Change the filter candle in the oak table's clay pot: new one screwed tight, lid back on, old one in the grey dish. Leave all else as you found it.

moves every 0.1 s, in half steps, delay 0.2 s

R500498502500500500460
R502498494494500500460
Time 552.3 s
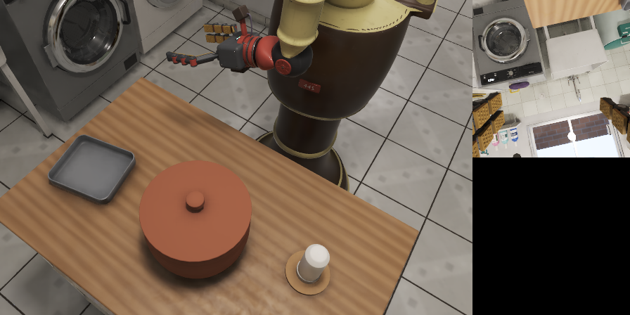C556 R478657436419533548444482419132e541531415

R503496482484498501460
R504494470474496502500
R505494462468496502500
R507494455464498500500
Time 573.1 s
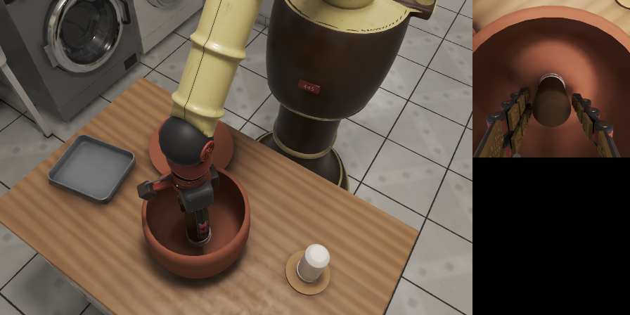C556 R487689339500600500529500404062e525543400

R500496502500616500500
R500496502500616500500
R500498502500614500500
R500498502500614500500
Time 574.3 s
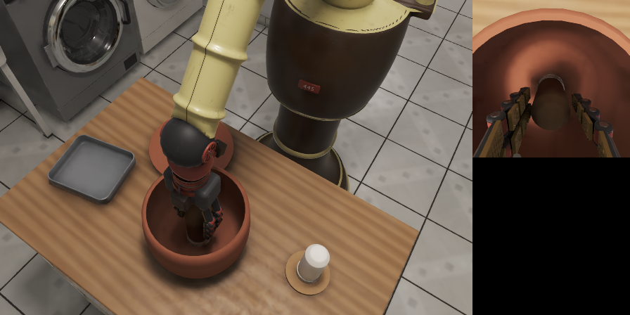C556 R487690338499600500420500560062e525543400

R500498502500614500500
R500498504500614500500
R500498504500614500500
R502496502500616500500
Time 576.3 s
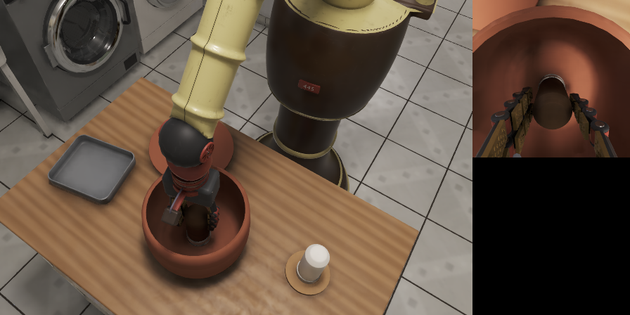C556 R487690339501600500595500469056e525544400

R498498502500500502490
R498498502500500502490
hold
hold
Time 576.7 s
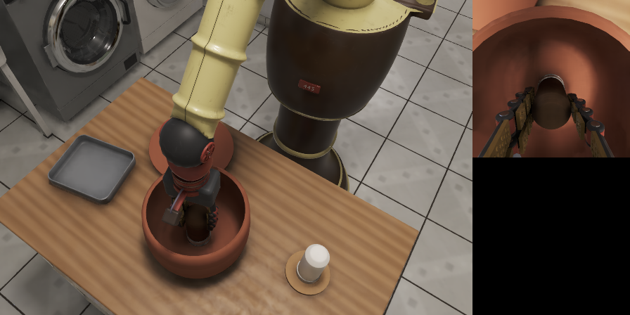C556 R487690338501600500595499469049e525544400

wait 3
R498498502500454502500
R498498502500408500500
R498498502500386500500
R498498502498384500500
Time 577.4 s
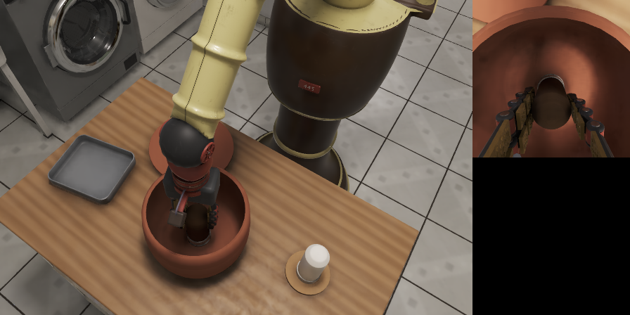C556 R487690338501600500599499490048e525544400

R498498502498382500500
R498498502498384500500
R498498502500384500500
R498498502500384498500
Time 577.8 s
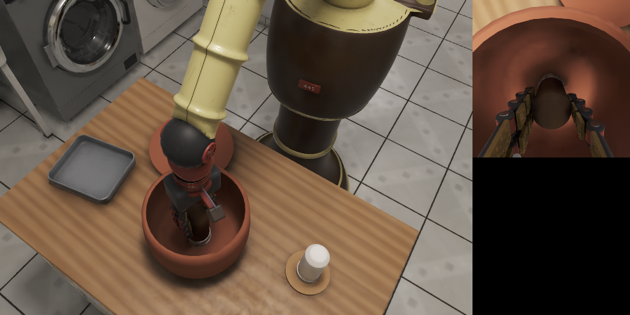C556 R488690338500600500574500567048e526544400

R498498502500384498500
R498498502500384498500
R498498502500384498500
R498498502500384498500
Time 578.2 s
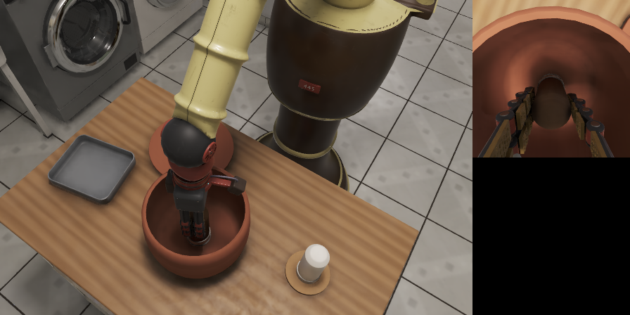C556 R488690339500600500501500600048e526544400

R498498502498384500500
R498498502498384500500
R498498502498384498500
R498498502498384498500
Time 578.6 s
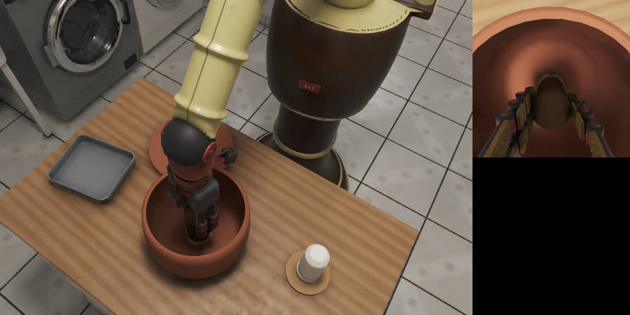C556 R488690339500600500427499568048e526544400

R498498502500382498500
R498498502500382498500
R498496502500384498500
R498496502500384496500
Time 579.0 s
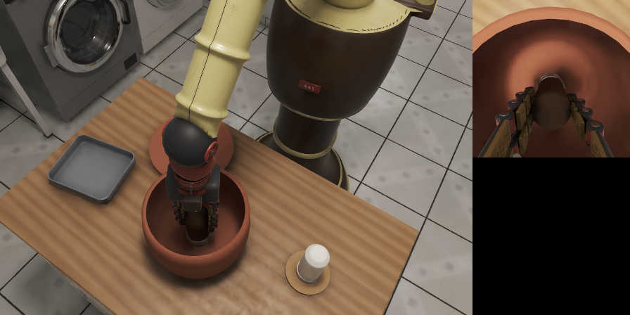C556 R487690339499600500400499491048e526544400

R498496502500384496500
R498494502502384498500
R498494502502384498500
R498494502502384498500
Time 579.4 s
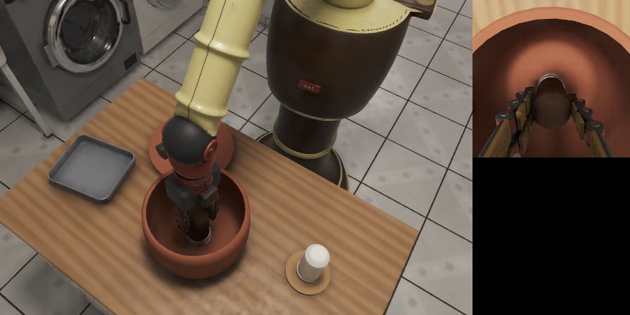C556 R487690339499600499439499420048e526544401

R500492502502384498500
R500492502502384500500
R500490502502384500500
R500490502502392500500
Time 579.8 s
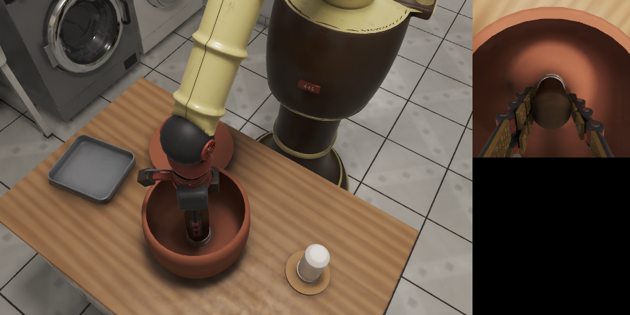C556 R487690339500600499519499402048e526544401

R500490502502432500500
R498490502500474502500
hold
hold
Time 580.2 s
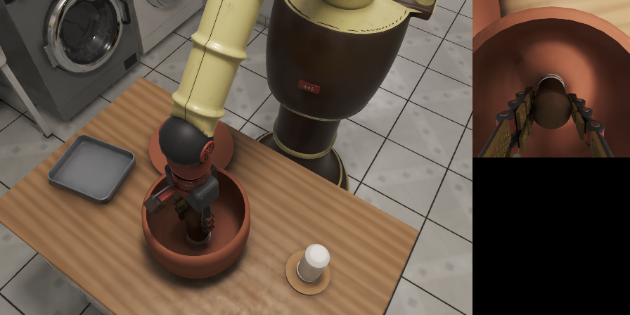C556 R487689338501600500572499430048e526544401

R500490502500500502514
hold
hold
hold
hold
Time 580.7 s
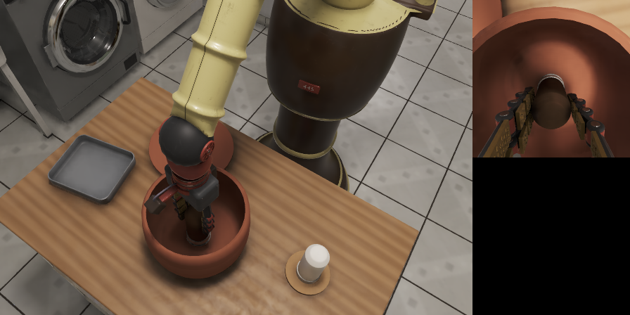C556 R487689338500600500572499431051e526544401

hold
R500500502500508500500
R500498502500546500500
R500498504500588500500
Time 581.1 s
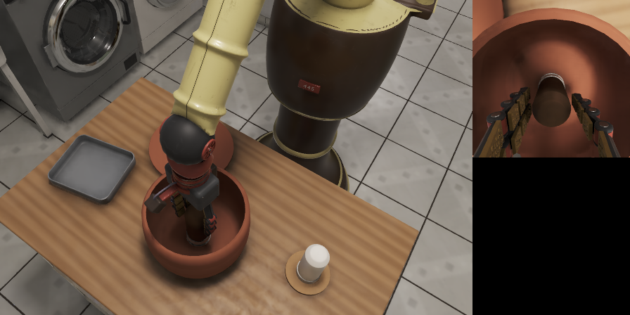C556 R487689338500600500572500431062e526543401

R502498504500612500500
R502498502500616500500
R500496500500616500500
R500496502500614500500
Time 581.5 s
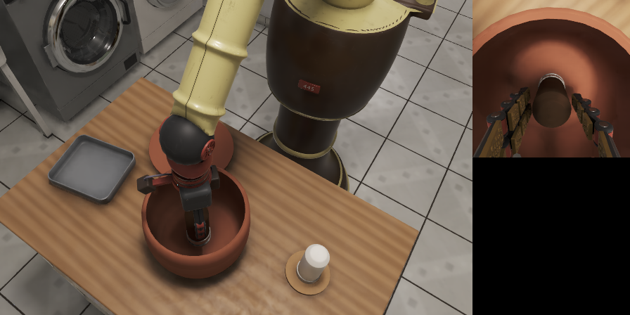C556 R487689339500600500517500401062e526543401

R500498502502614502500
R500498502502614502500
R500498502500614500500
R500496502500616500500
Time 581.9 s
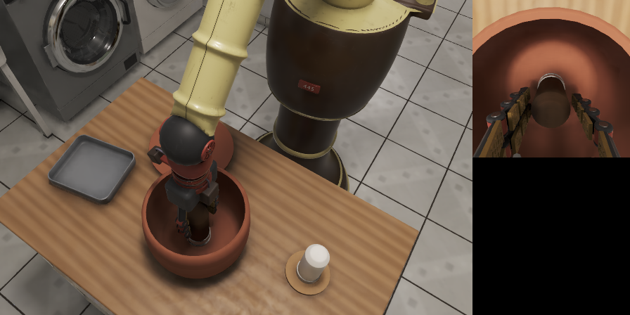C556 R487689339500600500447500415062e526544401

R500496502500616500500
R500498502500614502500
R500498502500614502500
R502498502500616500500
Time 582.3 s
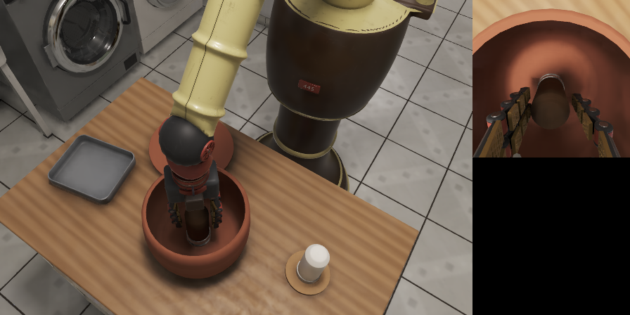C556 R487689338500600500400500493062e526544401

R502496502500616500500
R500498504500614500500
R500496502500614500500
R500498502500614500500
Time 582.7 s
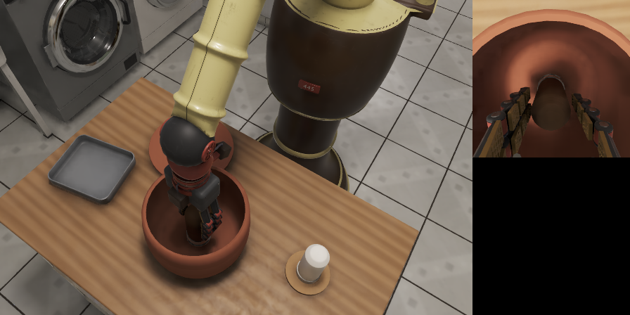C556 R487689338500600500428500569062e526544401

R502496502500614500500
R502498504500616500500
R500496502500616502500
R500498502502614502500
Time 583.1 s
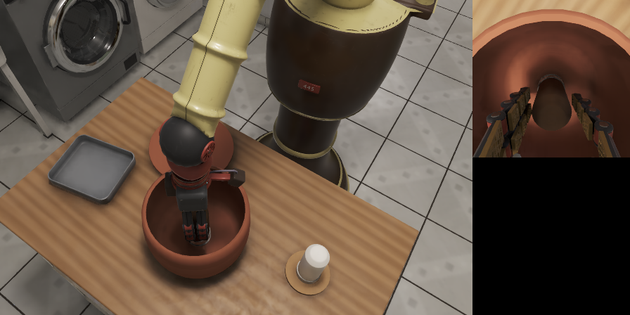C556 R487689338500600500503500600062e526544401

R502496502500614500500
R502498502500614500500
R500496502500616500500
R500498502500616502500
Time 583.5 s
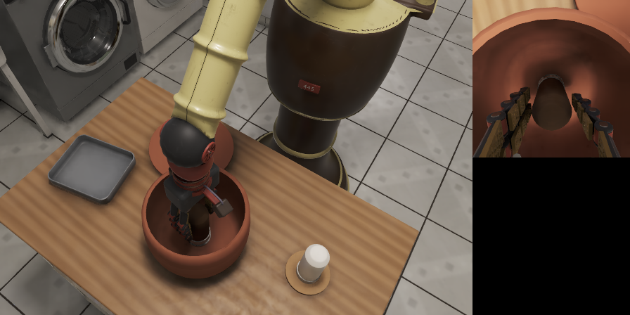C556 R487690339500600500576500565062e526545401

R500496502500614502500
R502496502500606500500
R500496502500568500500
R500498502500526500500
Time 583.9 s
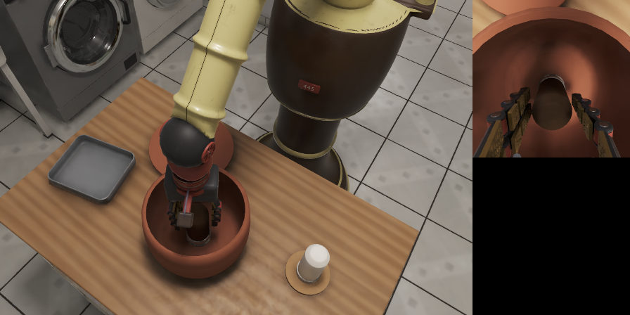C556 R487690339500600500599500488062e526545401

hold
R500496502500500500460
R500496502500500502460
R500496502498500502460
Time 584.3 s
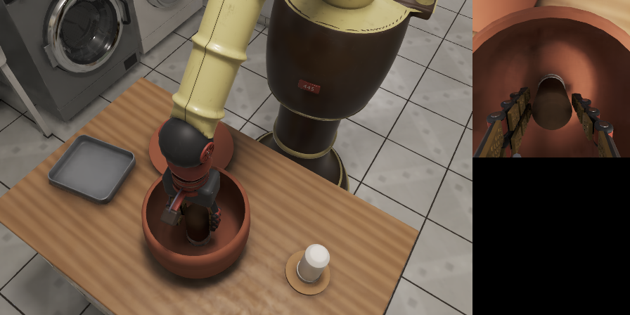C556 R487690338501600500595500467062e526545401

hold
hold
R502498504502500498460
R502498502502500498460
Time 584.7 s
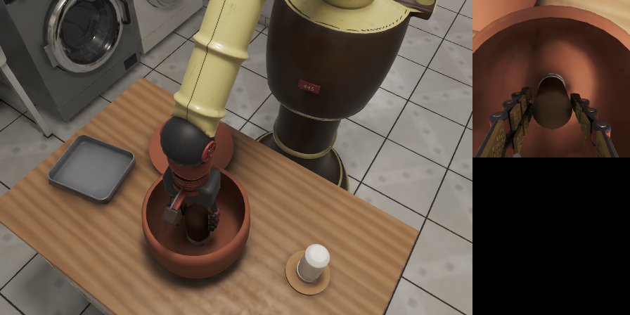C556 R487690338500600500595500467055e526545401

R500498504500500500490
R500498504498500500490
R498498504500500500490
hold
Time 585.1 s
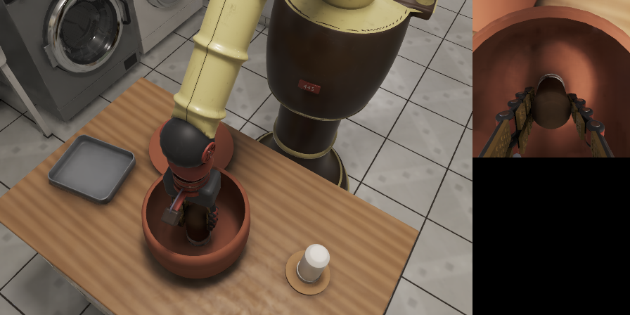C556 R487690338500600500595500467048e526545401

hold
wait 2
R500498504500454500500
R500498504500406500500
R498498504500384500500
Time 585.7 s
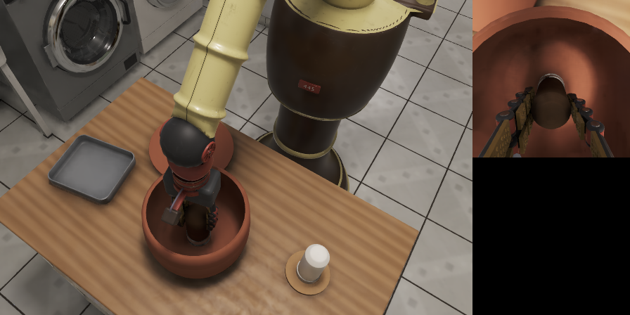C556 R487690338500600500595500467048e526545401

R498498504500384498500
R498498504500384498500
R498498504500384498500
R498498502500384498500
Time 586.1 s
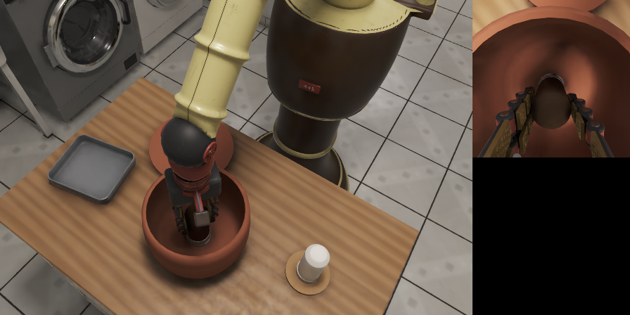C556 R488690338500600500592500539048e527545401

R496498502500384498500
R496498502500384498500
R496498502500384498500
R496498502500382500500
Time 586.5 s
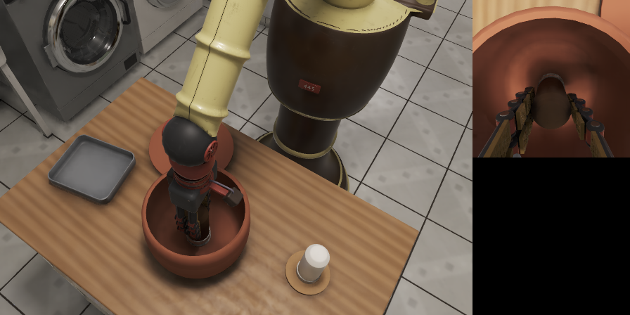C556 R488689338499600500533500594048e527545401

R496498502500382500500
R498498500500384500500
R498498500500384500500
R498498500500384500500
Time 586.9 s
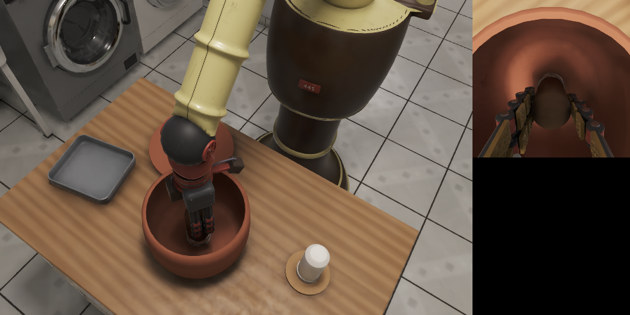C556 R488689339500600500461500592048e526545401

R498498500500384500500
R498498500500384498500
R498498500500382498500
R498498500500382498500
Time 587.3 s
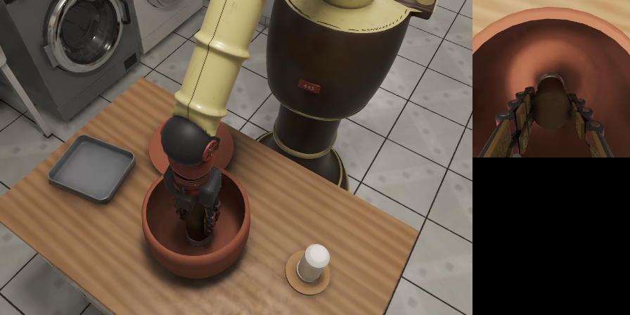C556 R487689339500600500403500524048e527545401

R500496500500384498500
R500496500500384498500
R500496500500384498500
R500494500500382498500
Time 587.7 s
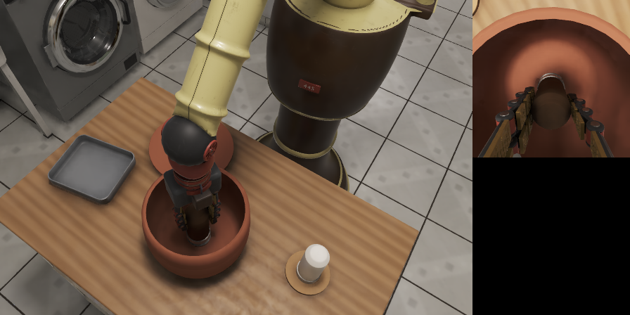C556 R487689339499600500417499444048e527545401

R500494502500382498500
R500492502502384498500
R500492502502386498500
R500492502502386498500
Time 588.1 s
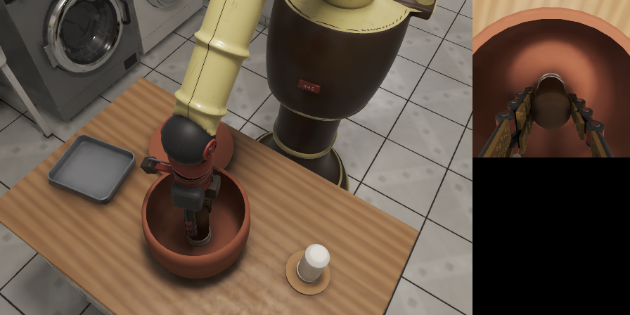C556 R487689339499600499488499401048e527544402

R500490502500392500500
R500490502500430500500
hold
R500492504500496500500
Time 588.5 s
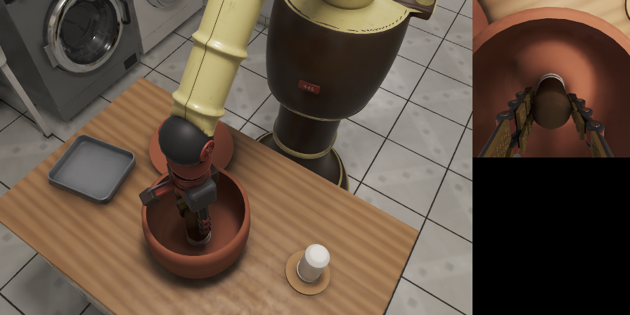C556 R487689338500600500563500423048e527544402

hold
hold
R500492504500500500514
hold
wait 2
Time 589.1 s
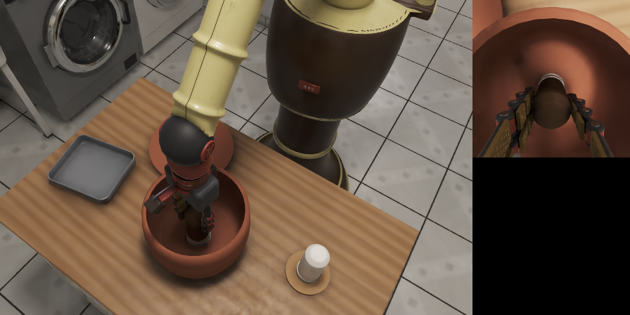C556 R487689338500600500572500431048e527544402

hold
hold
R500498500500506500500
R500498500500540500500
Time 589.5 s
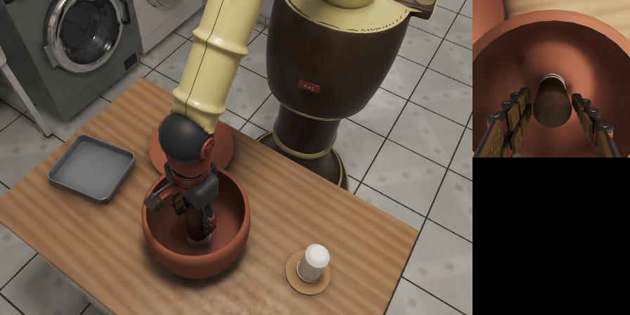C556 R487688339500600500572500431062e527544402

R502498502500578502500
R502498504500598502500
R502498504500602500500
R500498502500602500500
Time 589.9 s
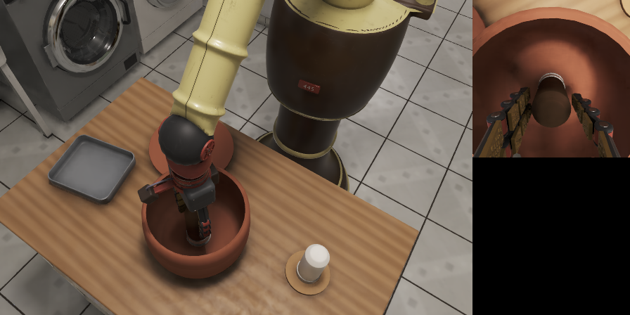C556 R487688338500600500550500414062e527544402

R500498502500602500500
R500498502500602500500
R500498502500602500500
R500498502500600502500
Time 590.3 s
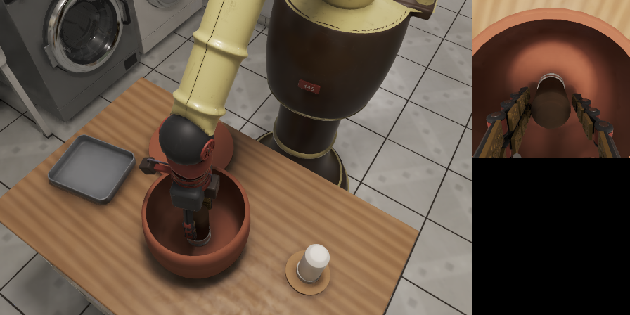C556 R487689339500600500470500405062e527545402

R500498502502600502500
R502498502500602500500
R500498500500602500500
R500496502500602500500
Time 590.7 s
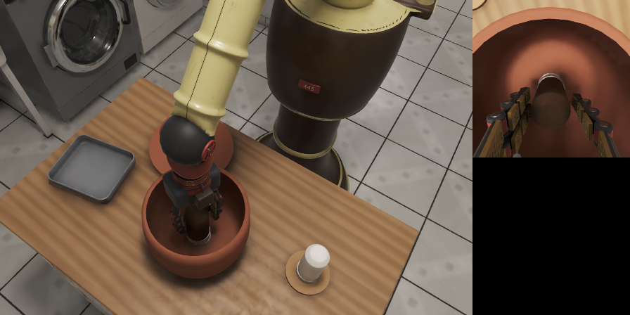C556 R487689339500600500414500450062e527545402

R500496502500602500500
R500498502500602500500
R500498502500594502500
R500498502500560500500
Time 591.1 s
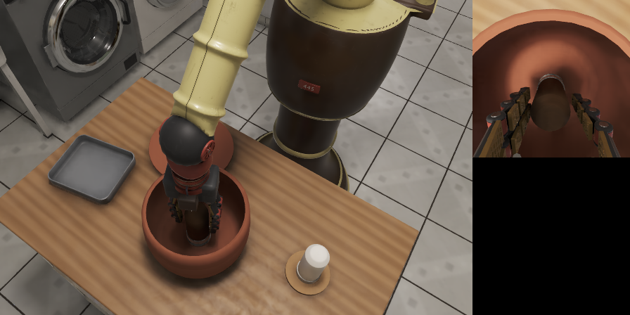C556 R487689338500600500402500522062e527545402

R502496502500522500500
hold
R500496502500500500460
R500496502500500500460
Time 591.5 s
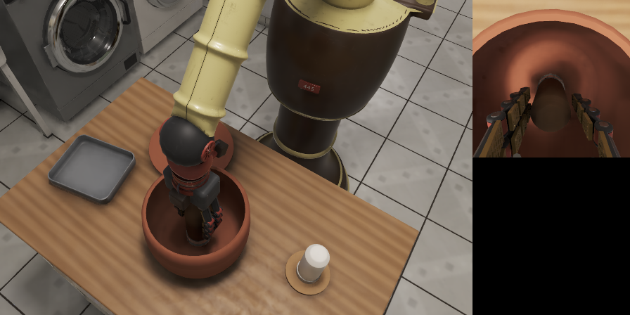C556 R487689338500600500416500555062e527545402

R500496502500500500460
hold
hold
R502496502500500500460
R502496502500500500460
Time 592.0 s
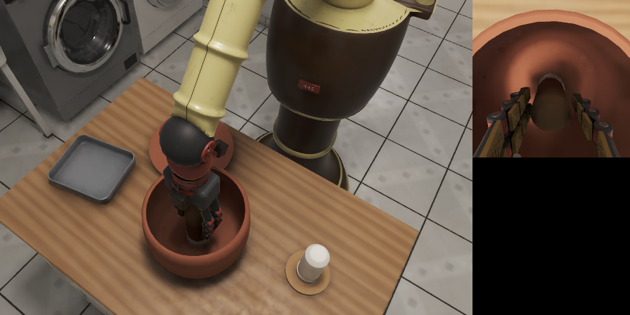C556 R487689338500600500416500555062e527545402

R500498504500500500490
R500498504500500500490e493500486
R500498504500500500490
hold
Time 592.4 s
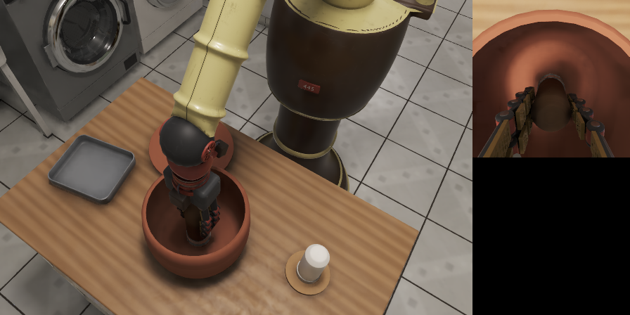C556 R487689338500600500416500555049e527545402

hold
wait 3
R500496504500458500500
R500496504500416500500
R500496504500398500500
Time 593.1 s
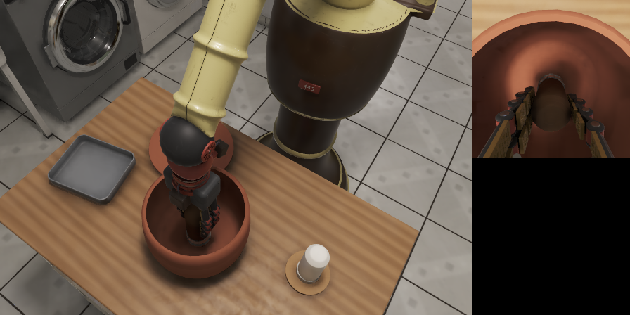C556 R487689338500600500416500555048e526544401

R500496504500398500500
R500496504500396498500
R498496504500396498500
R498496504500396498500
